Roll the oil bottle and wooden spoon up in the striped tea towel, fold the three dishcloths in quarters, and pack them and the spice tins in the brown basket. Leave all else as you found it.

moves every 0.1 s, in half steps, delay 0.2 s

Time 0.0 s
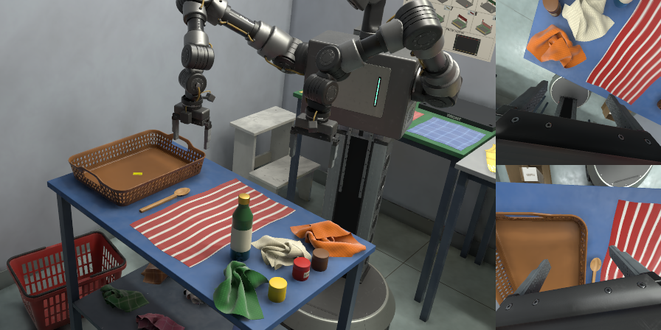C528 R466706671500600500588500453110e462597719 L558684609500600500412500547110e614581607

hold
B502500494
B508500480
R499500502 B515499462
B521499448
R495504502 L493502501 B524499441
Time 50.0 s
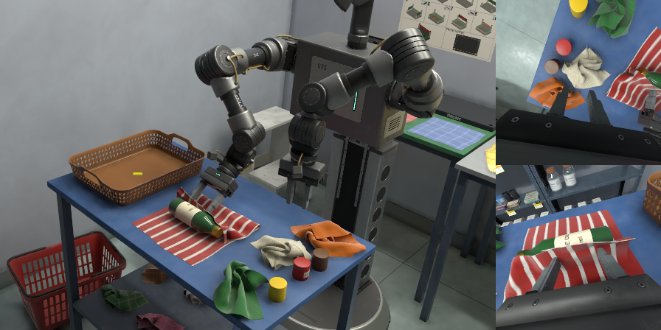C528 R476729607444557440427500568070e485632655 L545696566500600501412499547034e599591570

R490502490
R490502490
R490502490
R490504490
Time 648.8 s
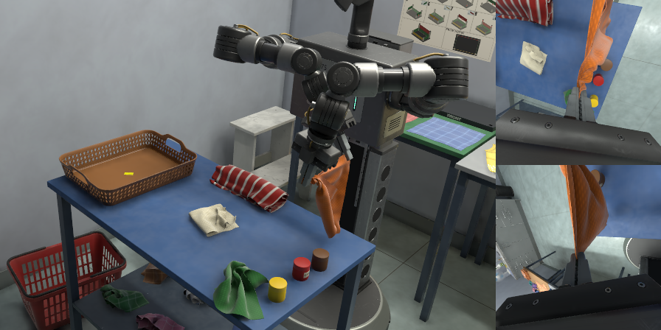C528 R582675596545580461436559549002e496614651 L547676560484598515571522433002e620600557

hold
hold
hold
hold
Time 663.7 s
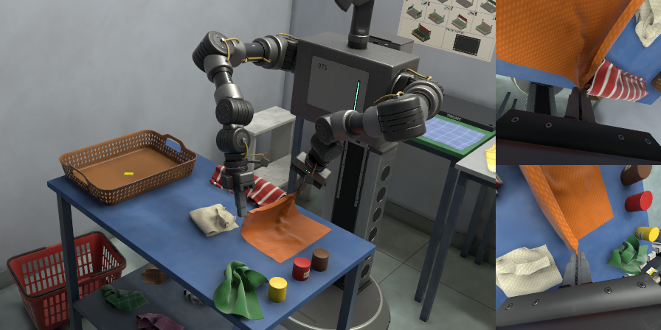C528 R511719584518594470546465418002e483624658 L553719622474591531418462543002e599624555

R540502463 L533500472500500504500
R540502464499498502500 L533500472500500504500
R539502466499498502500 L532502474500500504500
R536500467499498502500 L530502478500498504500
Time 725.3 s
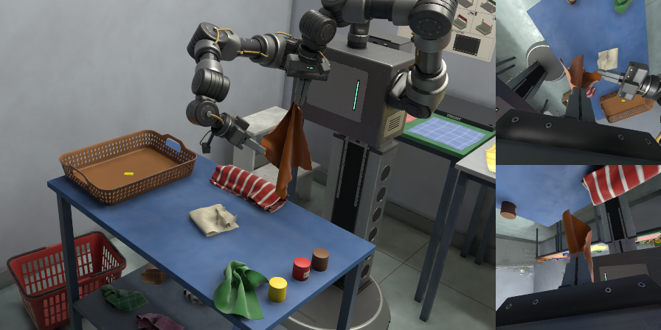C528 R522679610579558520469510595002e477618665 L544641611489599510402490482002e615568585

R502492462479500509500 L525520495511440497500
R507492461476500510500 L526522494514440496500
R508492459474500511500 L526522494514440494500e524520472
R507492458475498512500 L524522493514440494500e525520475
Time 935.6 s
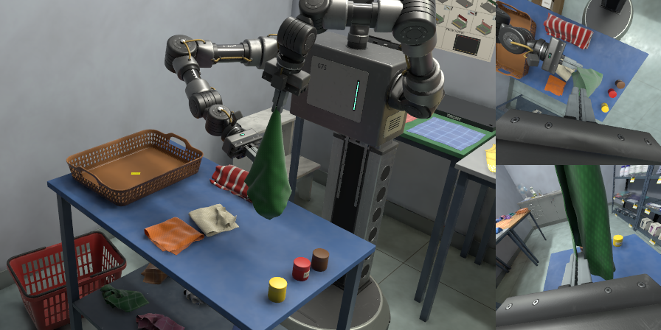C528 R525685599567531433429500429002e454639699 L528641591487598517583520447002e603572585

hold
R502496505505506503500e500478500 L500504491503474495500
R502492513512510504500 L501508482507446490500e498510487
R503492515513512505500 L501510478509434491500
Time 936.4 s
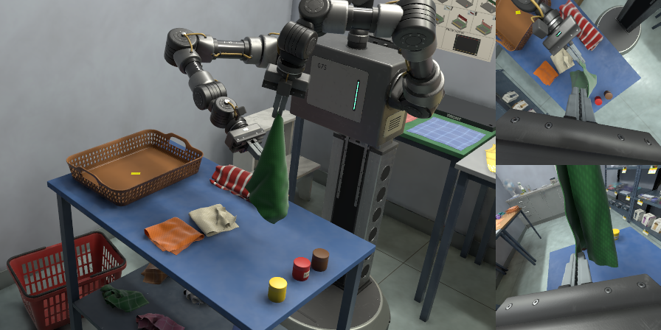C528 R526684601560539430423504436002e453632700 L528642587486598517598516490002e603575582

R501492514513514505500e509456496 L500508479510432490500
R504490514512514507500 L501510478510432490500e502508492
R507490513512516504500 L501510478512434491500e505506491
R515490506518518496500 L498514474511440492500
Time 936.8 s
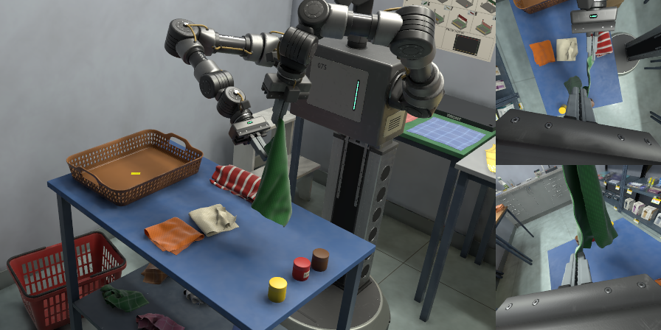C528 R526682605551548429417507445002e455624700 L527644583485597517591507540002e602580577

R522490496524518490500 L496520470510446494500
R527492492527518487500 L494524465509448496500
R528492490528518486500 L494522465509450496500e506516485
R529490493525520486500 L495522468509452496500e504514488
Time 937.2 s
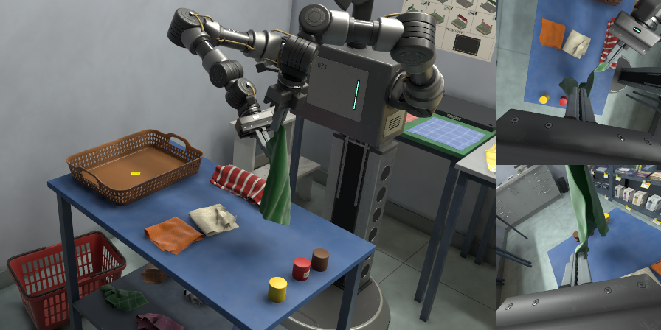C528 R529680606543556430411515457002e458615696 L527648577483597518564497577002e602583574

R530490496525522486500 L496522470511452497500e502520483
R528490495525522486500 L496522470512450495500e500528479
R527490492525522488500 L495522468512450495500e497528480
R529490493526522489500 L494524465512452495500
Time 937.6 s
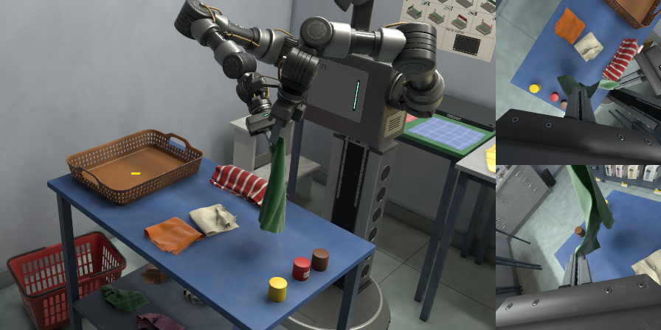C528 R535678604540565435408531475002e466606688 L526653570480596519532489594002e603587570

R530490491525522488500 L495522468512452495500
R531492485521522486500 L497522471509458496500
R531496480517520484500 L500522475506466497500e502516488
R531496476517518484500 L500522475506470497500e504508493
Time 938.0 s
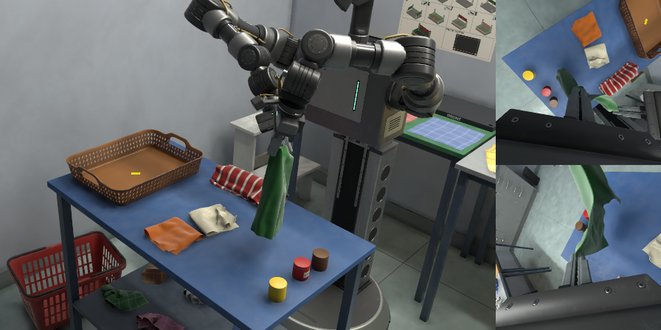C528 R541676602536573442409542497002e474597681 L524658563477595519495479598002e602594566

R532496474516518483500 L500522475508472498500e503512490
R532496474516520483500 L500524475508472498500e499518488
R531496476517520484500 L501524473509470496500
R531494476517518486500 L500522475507470495500
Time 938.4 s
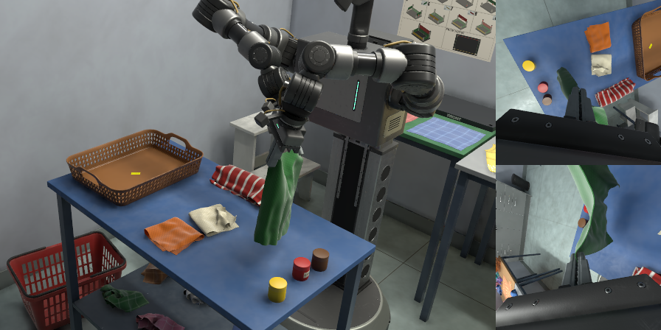C528 R548675597537576447416552516002e481596674 L524662557475595519472474592002e603597564

R532494474517520486500e531496471 L500522475506470497500
R529496475517520486500e533498472 L500522475506470497500
R532496474517520486500 L500522475508470498500
R532496474517520486500 L500524475509470496500
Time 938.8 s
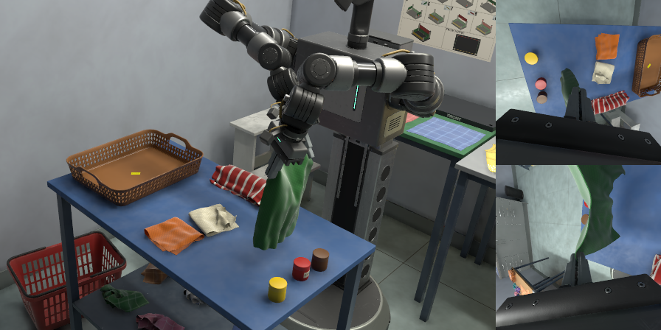C528 R555674592538579451426557535002e487596667 L524668551473595519451470582002e602601562

R528496477516518488500 L499520477508474498500
R517498486509512491500 L499512486505484498500
L500504496
R501498503
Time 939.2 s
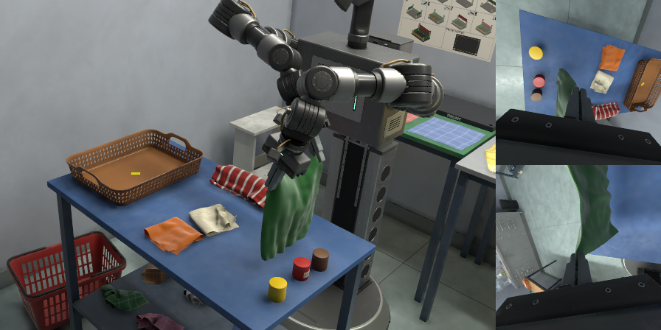C528 R561673586539581456438558552002e494597661 L524673546472594519434467568002e601606560

hold
hold
hold
hold
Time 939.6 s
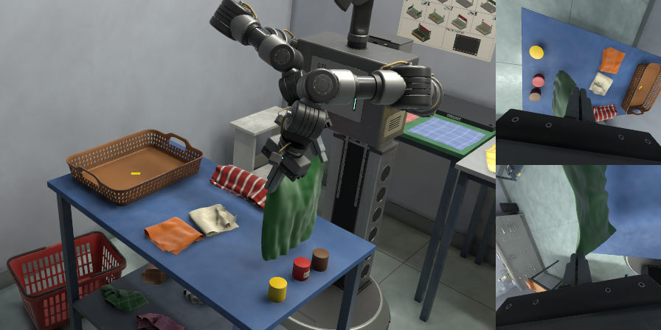C528 R562673586539581456440559554002e494598661 L524673546472594519433467566002e601607560

R500500500
hold
hold
hold
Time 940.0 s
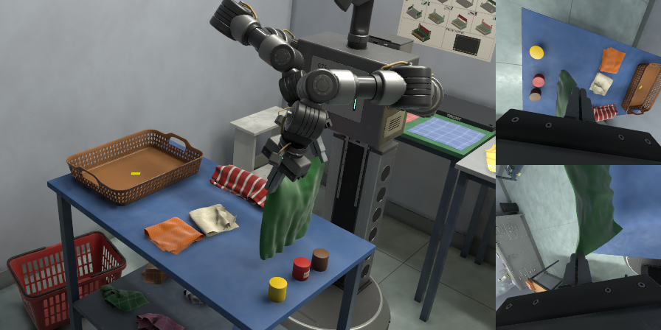C528 R562673586539581456440559554002e494598661 L524673545472594519433466566002e601607560

hold
hold
hold
hold
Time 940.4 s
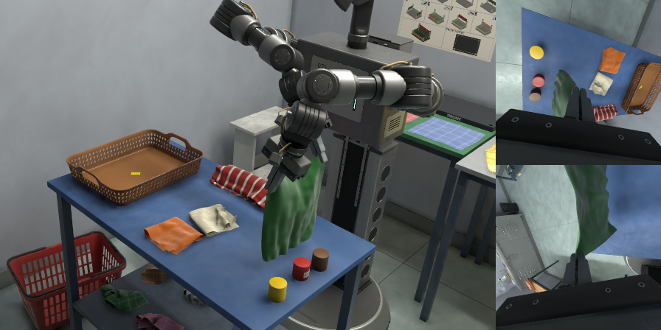C528 R562673586539581456440559554002e494598661 L524673545472594519433466566002e601607560

hold
hold
hold
hold
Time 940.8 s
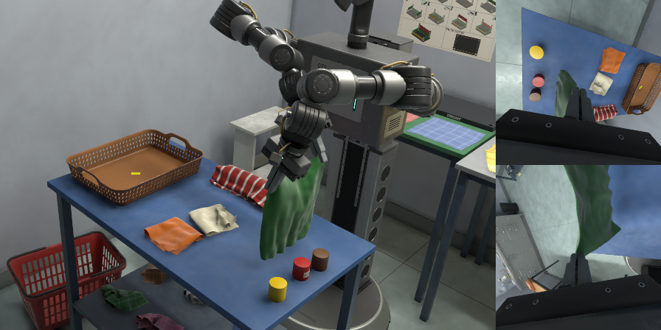C528 R562673586539581456440559554002e494598661 L524673545472594519433466566002e601607560

hold
hold
hold
hold
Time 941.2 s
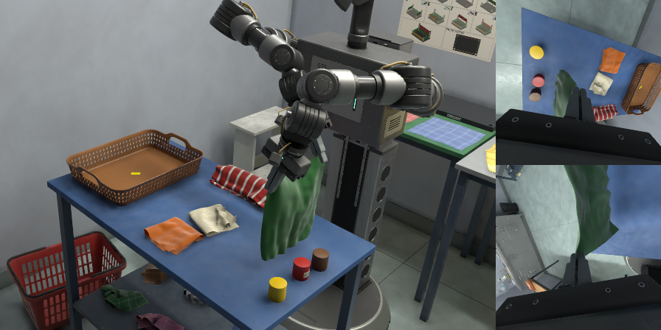C528 R562673586539581456440559554002e494598661 L524673545472594519433466566002e601607560

hold
hold
hold
hold
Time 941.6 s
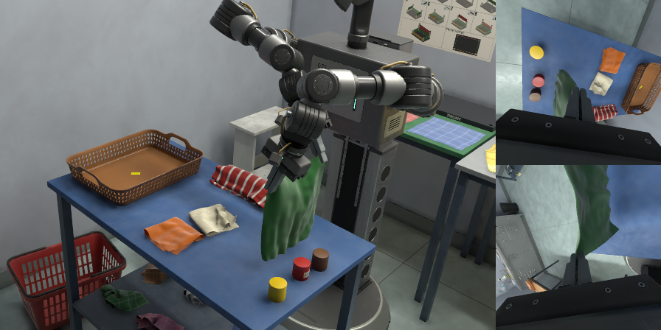C528 R562673586539581456440559554002e494598661 L524673545472594519433466566002e601607560

hold
hold
R467532532504500505500 L465532531499500497500
R434568564511500508500 L432566563497500496500
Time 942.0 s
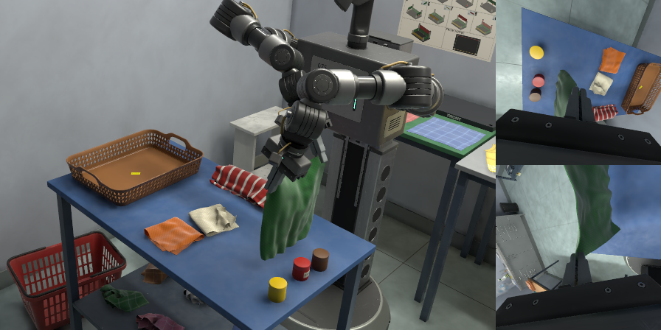C528 R562673586539581456440559554002e494598661 L524673545472594519433466566002e601607560

R415588577513500509500e445524530 L412590575496498495500
R416594575513500509500e453528525 L414592572497498496500
R433596566512500511500e460536515 L429596564499500497500
R448594554512500511500e472540505 L447592551496500498500
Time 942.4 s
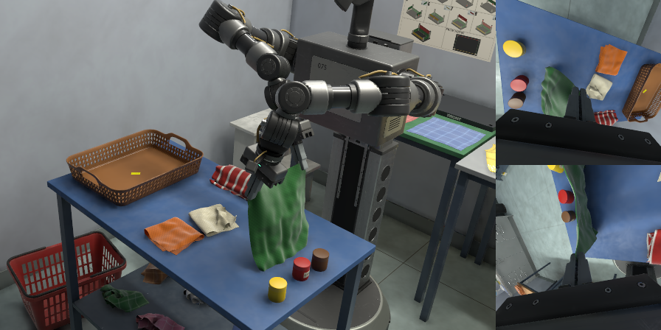C528 R549688598535586462437551558002e486601665 L510688558475595517431470566002e591614563

R459586542512500511500 L460586540496500498500
R465578531513500509500 L465580531497498496500
R473568524513500509500 L473568524497498496500
R482558517512500511500 L482558517497500496500
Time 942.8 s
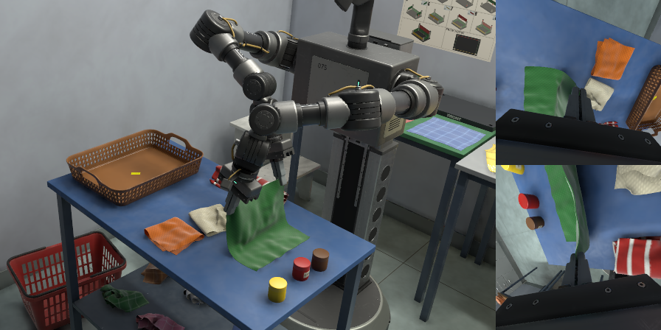C528 R538707609528591470433541562002e479610667 L499707568477596516431472567002e576627570

R490542510512500511500 L491542509496500498500e481522519
R497528505512500511500 L497528505496500498500e486514513
R498514504 L498514504e493504505
hold
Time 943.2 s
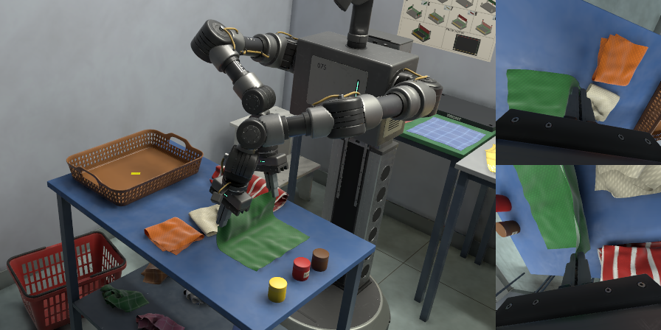C528 R534719613521595479430530565002e481616662 L495719572480597514430476567002e569635575

L500500500
hold
hold
hold
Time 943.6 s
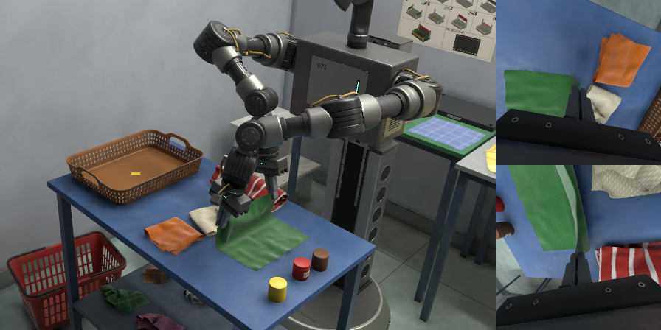C528 R534720613519596480430528566002e483616660 L495720572480597513430476567002e569635576

hold
hold
hold
R518500487505500503500 L515496485503500499500
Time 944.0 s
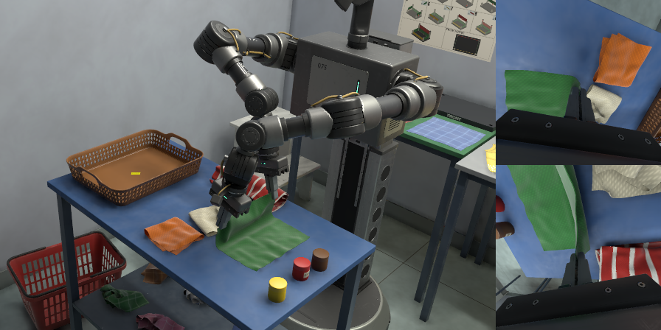C528 R534720613519596480430528566002e483616660 L495720572480597513430476567002e569635576

R535498473508500506500 L532494470
R544498465508500506500e562490456 L541494461504500500500
R544498465508500506500 L541496461504500500500
R538504468509500512500 L536502467504500500500
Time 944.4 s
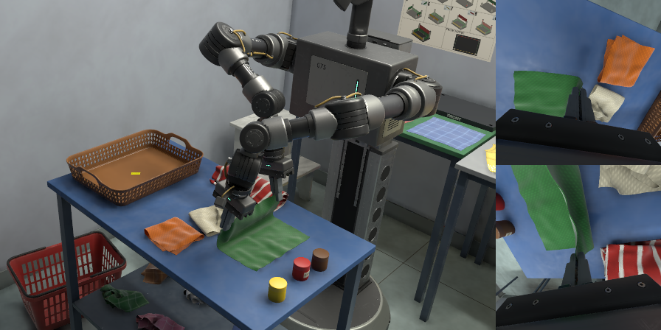C528 R538719609517597484429524567002e488616656 L499719568480597514430476567002e571635573

R532510470514500517500 L532510470504500500500
R532514470516500517500e586520453 L535516469504500502500
R533516468514500517500e576532459 L536516467504500502500
R529520475509500512500e558542468 L529520472504500502500
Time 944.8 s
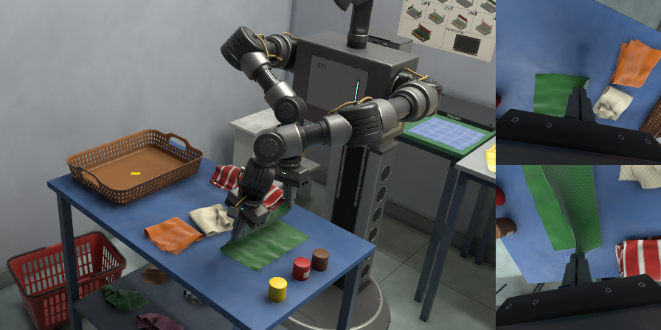C528 R546721602508599492428511568002e504615647 L507720561480596518430473566002e578635567

R520524484505500507500e534542480 L518524483504500502500
R514528487503500504500e525546484 L515528490
R512528486503500504500e521548486 L513526489502500501500
R513526489e512548491 L512524491
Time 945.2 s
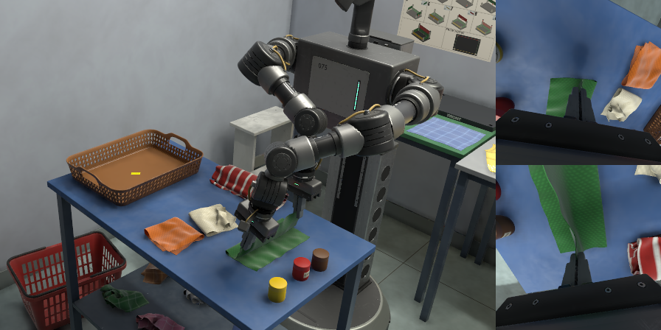C528 R552725597501600499427501569002e516623640 L513725555478595520430470565002e584638562

R508520493e503542495 L510520494
R505518496e497536496 L506518497
R503518499e496542498 L504518497
R504520497e499544497 L504518497
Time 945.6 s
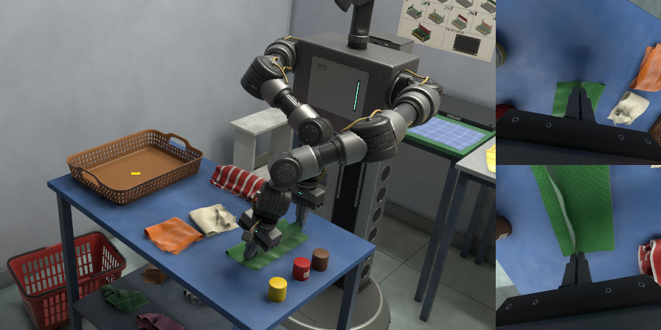C528 R554730595499600500427499568002e519633638 L515730553478595521431469565002e586642561

R505518496e503538499 L505518496
R504510497e503518499 L504512497
Re501506498
hold
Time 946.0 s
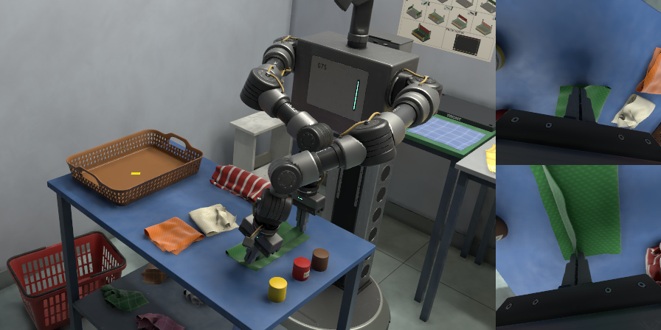C528 R555734594500600500427500568002e519642637 L516734553478595521431469565002e586644561

hold
hold
hold
R500500500
hold
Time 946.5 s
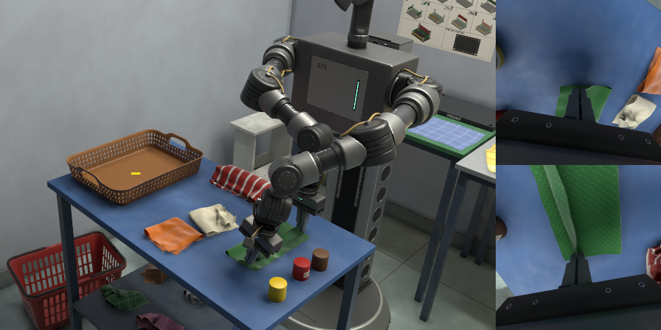C528 R555735594499600500427500568002e519643637 L516734553478595521431469565002e586645561

hold
hold
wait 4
R505498496497500496500 L506498494502498501500
R507496490497500494500 L508498489504498502500
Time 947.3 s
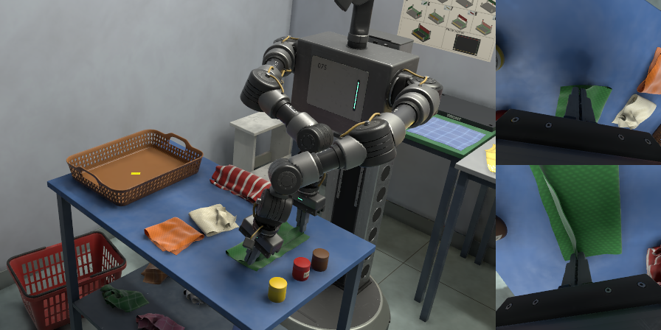C528 R555735594499600500427500568002e519643637 L516734553478595521431469565002e586645561

R506498492498500495500 L506498492504500502500
R504500497499500497500
hold
R499498502
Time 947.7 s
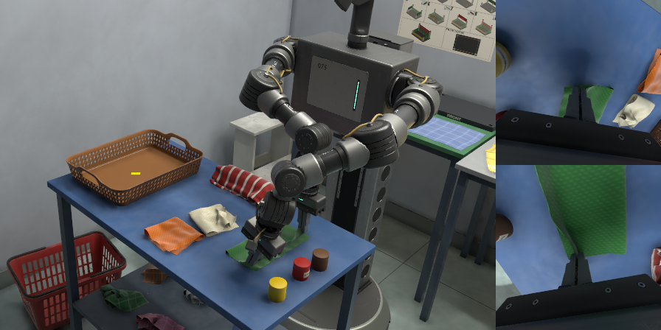C528 R556734593503600498427503568002e518643638 L517734551477595523431467564002e588645560

hold
hold
R499500502499500502512 L500500500499500502512
hold
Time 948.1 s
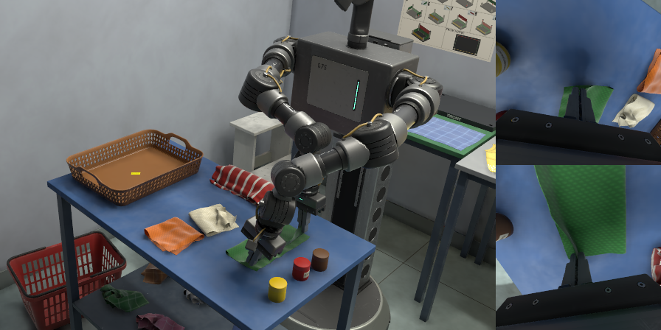C528 R556734593503600498427504568002e517643638 L517734551477595523431467564002e588645560

hold
hold
hold
R501500498498500499500
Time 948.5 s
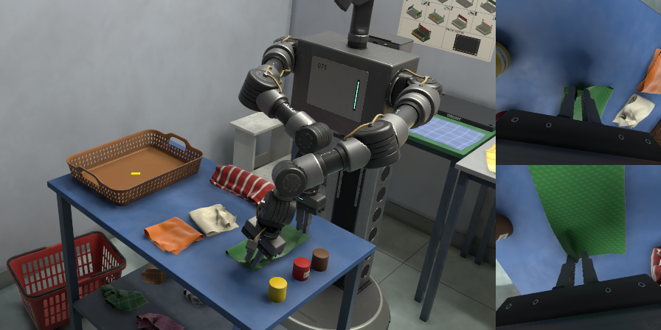C528 R556734593502600498427503568014e517643638 L517734551476594522431467565014e588645560

R506498494493500492500 L506496497497500496500
R513496489487500486500 L511494492492500494500
R514496487485500485500 L510494490491500491500
R515494485484502483500 L513492489491502491500
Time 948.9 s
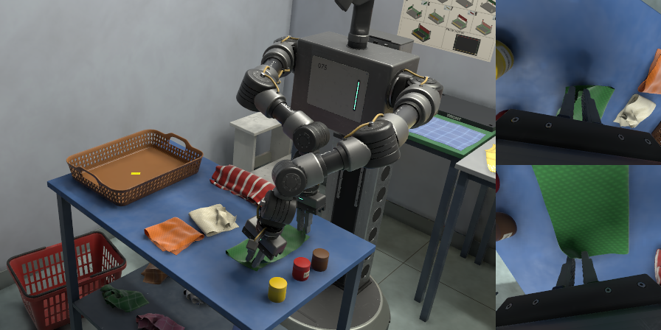C528 R557734592506600494427508568014e515643638 L518733551477595521430469565014e588644560

R511476488486504483500 L514476491493506496500
R508456493490506485500 L512460495497510501500
R507446495492508489500 L511450497499510502500
R502448496494510490500 L513450498497512501500
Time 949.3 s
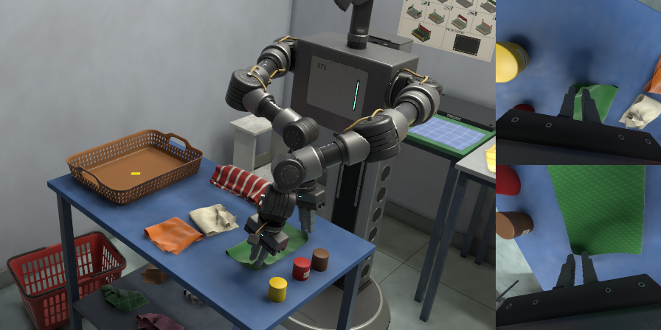C528 R559730589517597484431524568014e507645641 L521730549482597516431476568014e588641560

R486458504497518489500 L514458503496522503500e517460493
R471470512502528488500 L515466506496532507500e523460492
R464476517506532489500 L517470507495536509500e529466488
R465476520506532489500 L517470507494536508500
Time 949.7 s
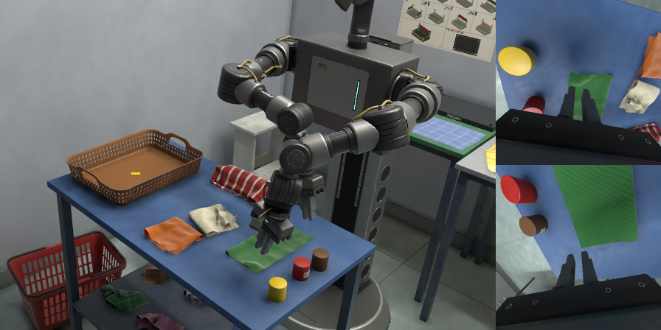C528 R558720589523595478441531574014e500641645 L523720549482597516442476578014e591633558

R465474518506532489500 L520470506494536506500
R465476518506530489500 L519468508496536507500
R463474519506530489500 L517470507495536509500
R463474519508530489500 L517470507494536508500
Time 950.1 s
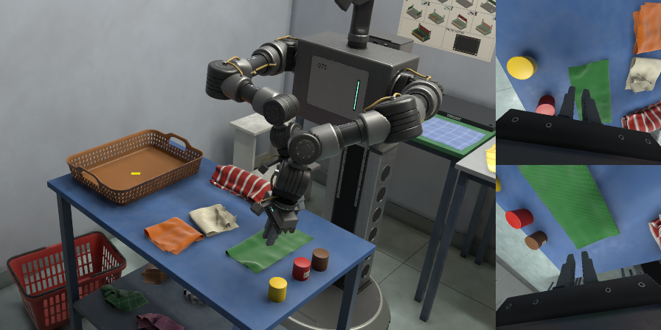C528 R550715593525594476463532587014e490641650 L527714550481597518466477591014e597626556

R464474517508530489500 L519470508494534508500
R468476517506530489500 L518472505494532506500
R481486510503518495500 L510482503498520504500
L504494502499508502500
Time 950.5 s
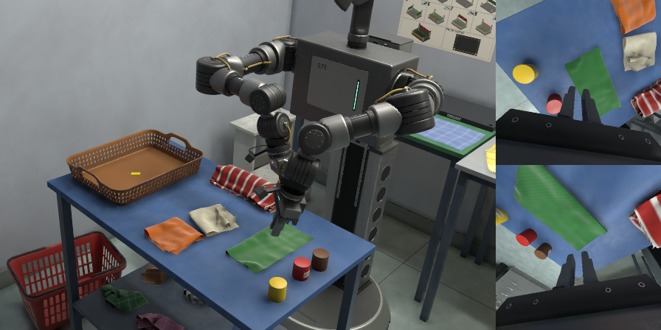C528 R542709597527593475487529595014e482640657 L531707551479596518493480598014e603620555

hold
hold
R493508487507514499540 L511494497501508503500
R485518474514528499540 L521490495500516504500
